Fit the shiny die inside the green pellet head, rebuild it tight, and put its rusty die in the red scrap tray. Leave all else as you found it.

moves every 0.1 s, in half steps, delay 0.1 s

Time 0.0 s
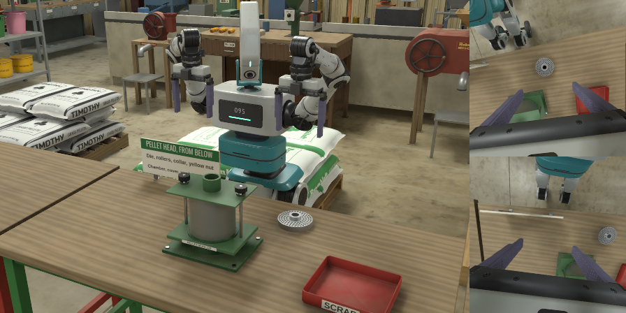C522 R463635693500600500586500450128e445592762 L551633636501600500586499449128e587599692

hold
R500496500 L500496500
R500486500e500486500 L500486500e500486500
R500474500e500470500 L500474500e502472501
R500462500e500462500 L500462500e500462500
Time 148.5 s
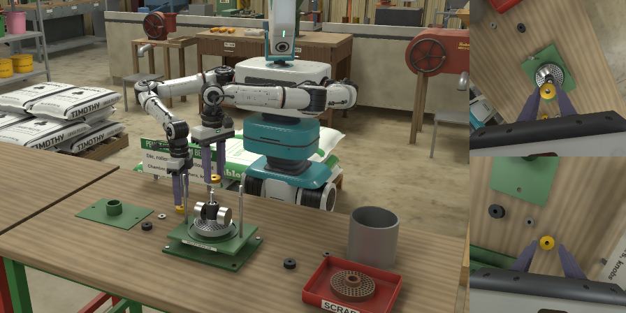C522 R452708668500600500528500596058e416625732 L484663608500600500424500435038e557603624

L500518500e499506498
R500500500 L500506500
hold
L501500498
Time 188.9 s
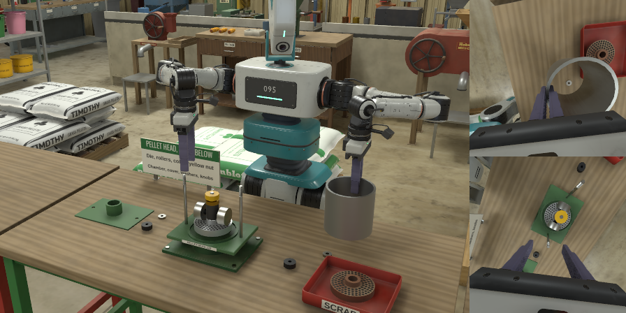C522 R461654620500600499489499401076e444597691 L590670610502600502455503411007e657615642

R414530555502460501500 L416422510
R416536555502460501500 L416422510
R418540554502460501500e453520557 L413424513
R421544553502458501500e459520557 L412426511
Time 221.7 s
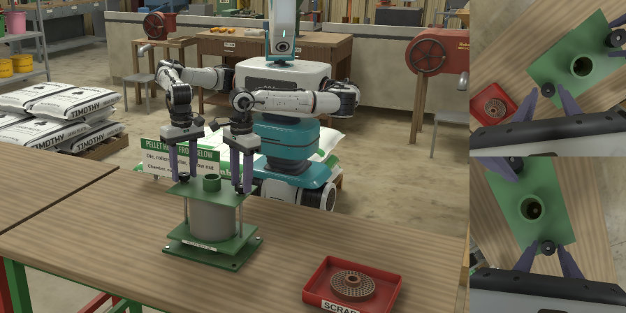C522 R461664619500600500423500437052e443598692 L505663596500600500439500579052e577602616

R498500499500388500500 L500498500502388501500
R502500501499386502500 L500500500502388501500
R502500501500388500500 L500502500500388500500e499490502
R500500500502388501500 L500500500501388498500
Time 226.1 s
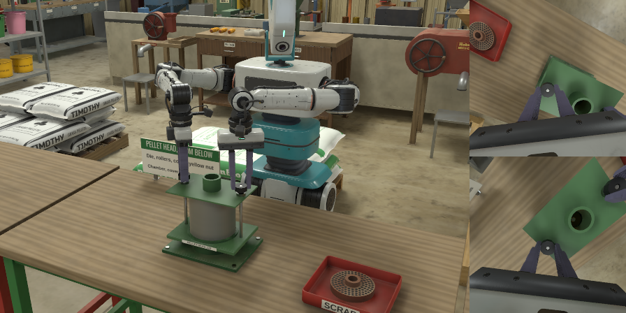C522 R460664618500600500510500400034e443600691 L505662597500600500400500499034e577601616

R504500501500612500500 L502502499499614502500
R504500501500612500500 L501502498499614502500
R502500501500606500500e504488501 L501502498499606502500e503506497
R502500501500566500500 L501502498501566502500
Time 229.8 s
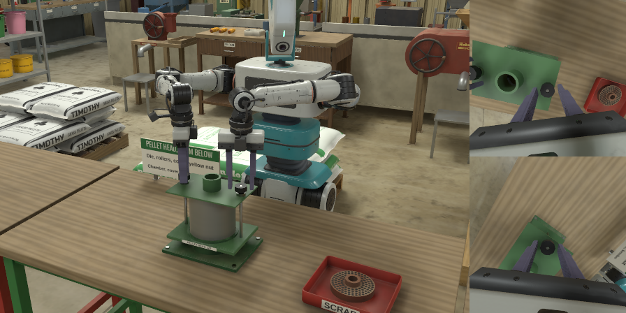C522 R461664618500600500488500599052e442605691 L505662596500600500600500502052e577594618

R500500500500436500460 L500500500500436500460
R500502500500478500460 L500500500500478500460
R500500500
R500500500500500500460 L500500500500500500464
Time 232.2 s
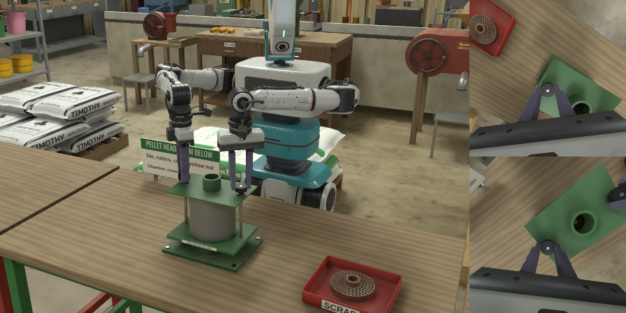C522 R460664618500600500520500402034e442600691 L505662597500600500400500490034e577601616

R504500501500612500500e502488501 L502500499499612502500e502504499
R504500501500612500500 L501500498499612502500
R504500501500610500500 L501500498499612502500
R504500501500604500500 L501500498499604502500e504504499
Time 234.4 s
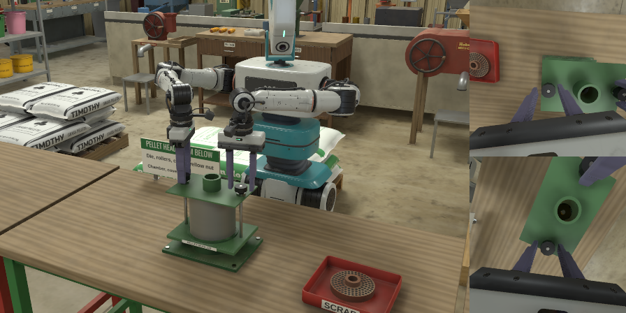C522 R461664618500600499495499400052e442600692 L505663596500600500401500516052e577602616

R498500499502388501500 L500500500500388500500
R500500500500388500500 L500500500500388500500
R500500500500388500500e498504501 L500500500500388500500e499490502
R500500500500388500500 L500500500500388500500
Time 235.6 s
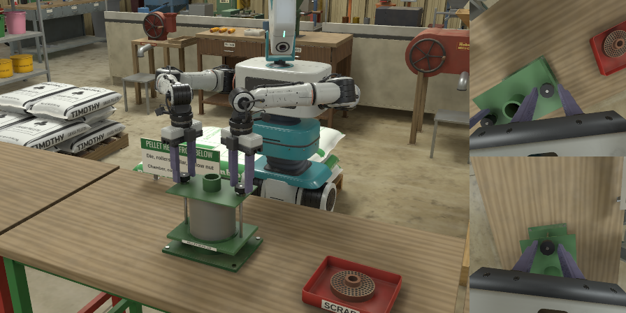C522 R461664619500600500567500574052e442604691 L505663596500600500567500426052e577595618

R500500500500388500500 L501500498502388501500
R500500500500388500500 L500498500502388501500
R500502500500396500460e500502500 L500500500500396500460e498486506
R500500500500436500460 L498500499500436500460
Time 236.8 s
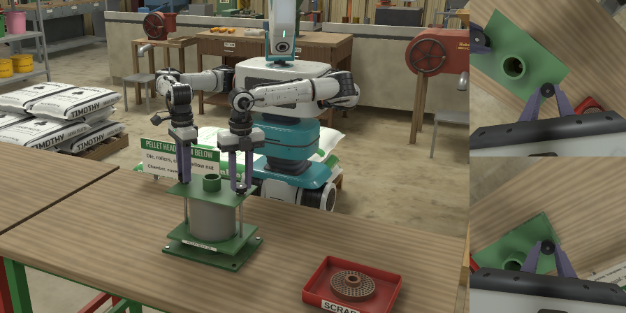C522 R461664618500600500464500593034e442605691 L505663597500600500597500526034e576593619

R500502500500608500500 L502500499500608500500
R499502502500608500500 L502500499499608502500
R499502502500608500500e499494502 L501500498499608502500e503508497
R499502502500608500500 L501500498499608502500
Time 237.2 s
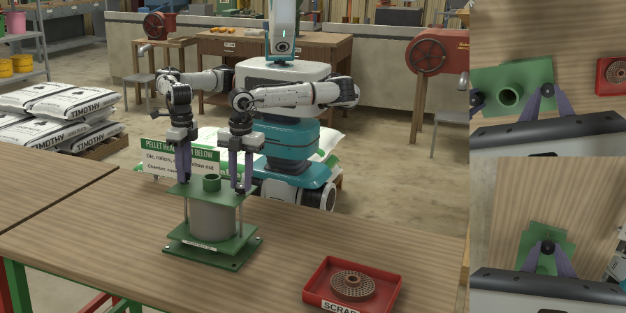C522 R461664618500600500543500590034e442604691 L505663597500600500585500448034e577596618

R499502502500610500500 L501500498499608502500
R499502502500610500500e498494501 L501500498499608502500e505508497
R501502502500608500500 L501500498499608502500
R501502502500608500500 L501500498499608502500
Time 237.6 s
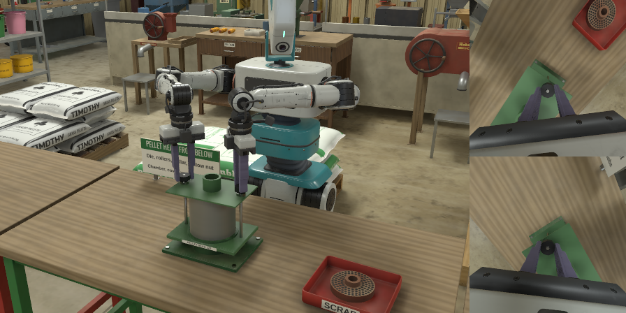C522 R461664618500600500596500529034e442603691 L505663597500600500519500402034e577597617

R501500502500608500500e499494504 L502500499499608502500e507508496
R501500502500608500500 L502500499499608502500
R501500502500610500500 L502500501499608502500
R501500502500610500500e499490504 L502500501500608500500e502506499
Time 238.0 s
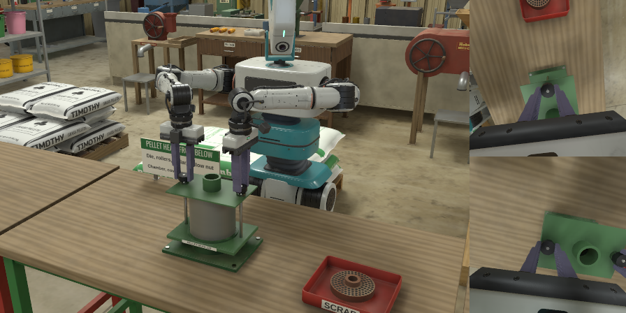C522 R460664618500600500586500449034e442602691 L505663596500600500441500419034e577599616

R501500502500608500500 L502500501500608500500
R501500502500608500500 L502500501499610502500
R504500501500608500500e501492502 L502500501499610502500e503508497
R504500501500608500500 L502500501500608500500
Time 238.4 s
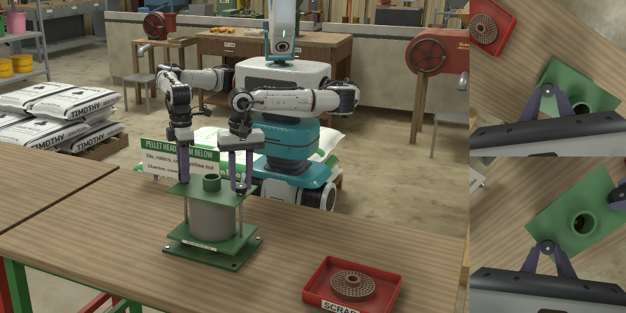C522 R460664618500600500520500402034e442601691 L505663596500600500401500489034e577602616

R502500501500602500500 L502500501499600502500e502500499
R502500501500564500500 L502500501499564502500
hold
R502500501500508500500
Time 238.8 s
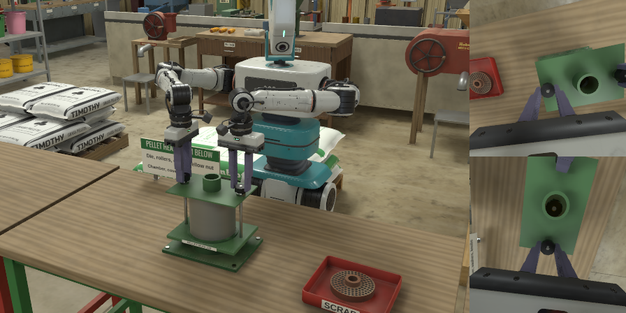C522 R460665618500600500458500409034e443599691 L505663596500600499413500550034e577602616

hold
R502500501500506500518 L502500501502506499518
hold
R502496501 L502498501
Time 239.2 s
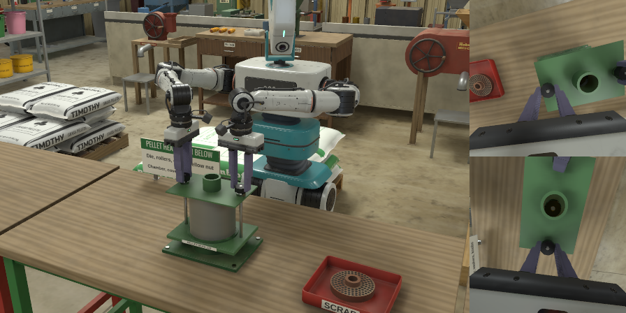C522 R460665618500600500455500411034e443599691 L505663596500600500416500554038e577602616

R502478501 L502484501
R499456504500504500540 L504466501500502500540
R492448521500502500540 L521456508500502500540
R482448543500502500540e473466538 L544454512500500500540
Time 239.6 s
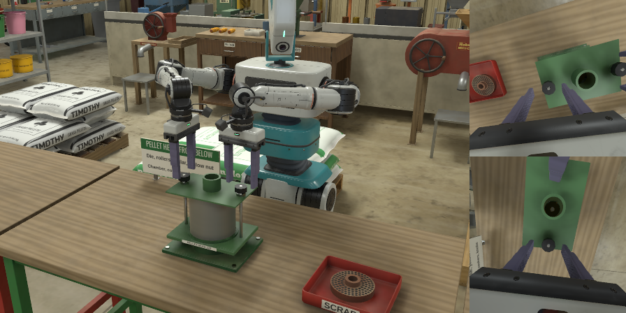C522 R460658619500600500453500412084e443597692 L506658597500600500417500555084e577601616

R475452568500500500536 L570452517500500500536
R468454585 L587454524500500500500
R463458594 L594458526
R464464592 L595464524e588484506
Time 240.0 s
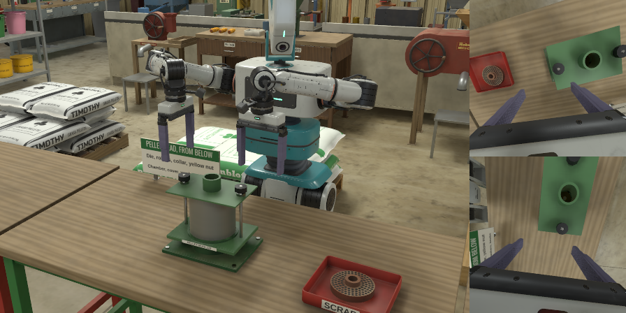C522 R454648635500600499453499412128e434591704 L522648601499600499417500555128e592596615

R471474575 L577472522
R479482554 L556482516
R488490528 L529492508
L510498503
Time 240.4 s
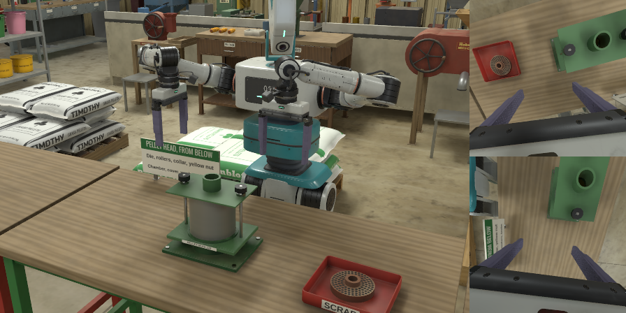C522 R448642650500600499453499412128e425589719 L537642605499600499417500555128e608595617

hold
R500502500
hold
hold
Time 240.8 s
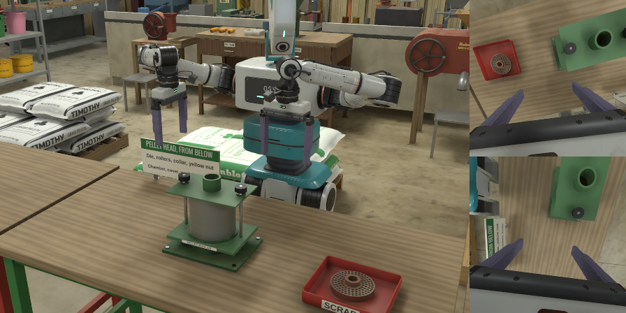C522 R448642650500600500453500412128e425589720 L538642605500600500417500555128e609595617

hold
hold
hold
hold
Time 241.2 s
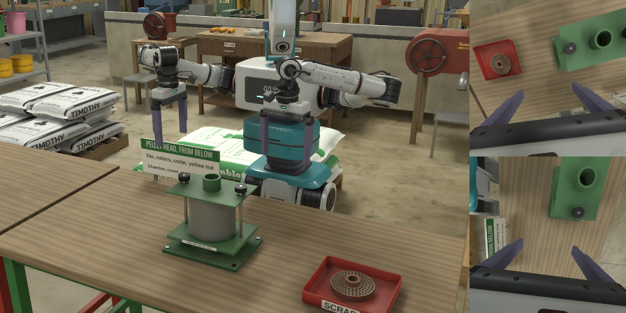C522 R448642650500600500453500412128e425589720 L538642605500600500417500555128e609595617

hold
hold
hold
hold
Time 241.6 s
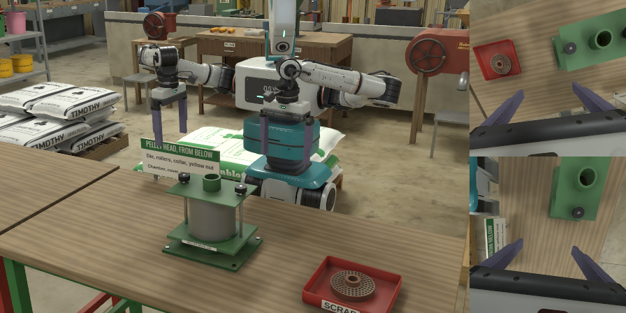C522 R448642650500600500453500412128e425589720 L538642605500600500417500555128e609595617

done
